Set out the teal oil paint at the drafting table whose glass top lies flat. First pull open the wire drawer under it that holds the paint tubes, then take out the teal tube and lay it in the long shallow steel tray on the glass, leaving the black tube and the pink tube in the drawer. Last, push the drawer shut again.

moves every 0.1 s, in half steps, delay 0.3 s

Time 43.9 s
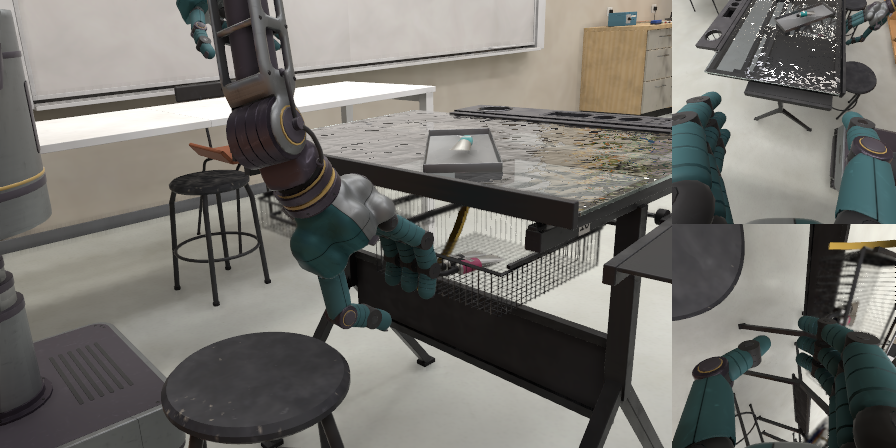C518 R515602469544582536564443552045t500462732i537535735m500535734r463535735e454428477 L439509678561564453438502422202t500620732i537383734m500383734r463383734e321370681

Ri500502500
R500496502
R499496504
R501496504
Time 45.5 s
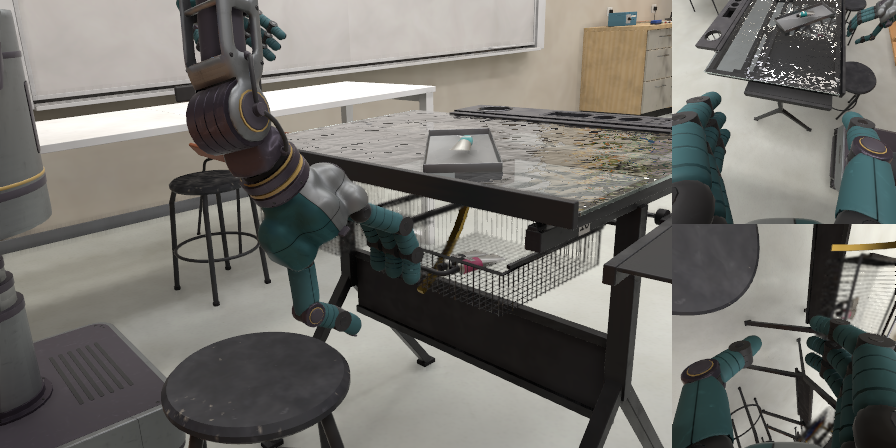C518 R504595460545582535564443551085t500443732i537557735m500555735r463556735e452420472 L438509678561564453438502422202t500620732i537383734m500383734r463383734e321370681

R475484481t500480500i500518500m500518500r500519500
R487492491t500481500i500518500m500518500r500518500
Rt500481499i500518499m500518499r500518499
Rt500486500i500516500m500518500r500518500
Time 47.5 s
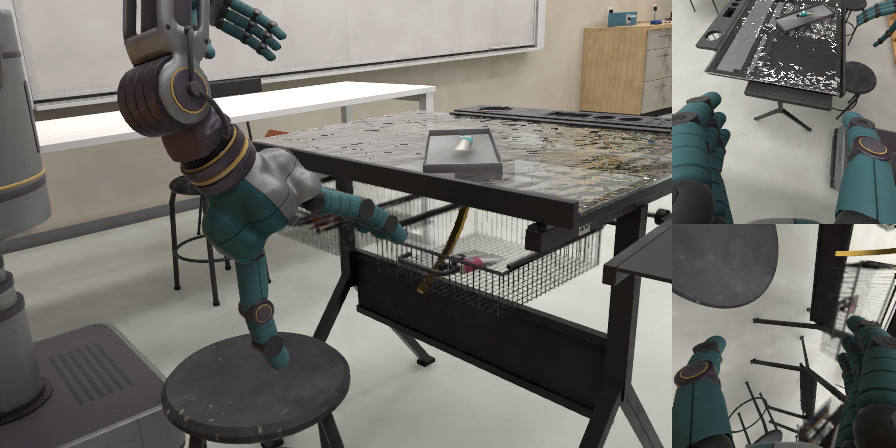C518 R491588450544582536564443551202t500381732i537617734m500617735r463617735e448414465 L439509678561564453438502422202t500620732i537383734m500383734r463383734e321370681

hold
hold
hold
hold
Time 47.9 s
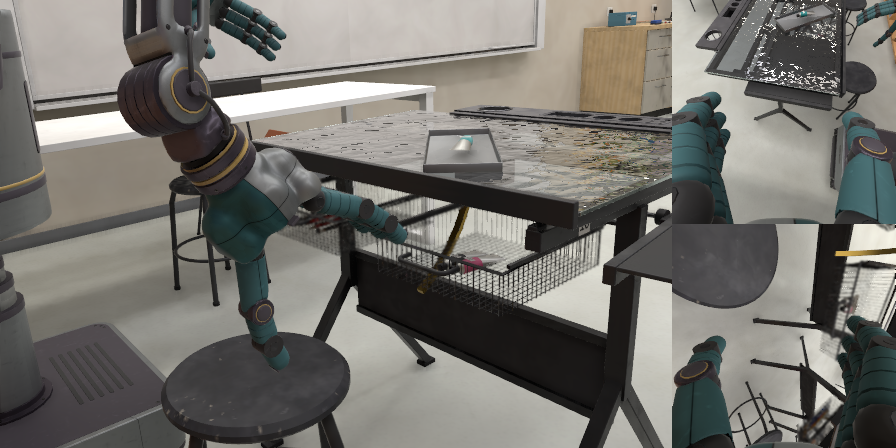C518 R491588450544582536564443551202t500381732i537617734m500617735r463617735e448414465 L439509678561564453438502422202t500620732i537383734m500383734r463383734e321370681

done
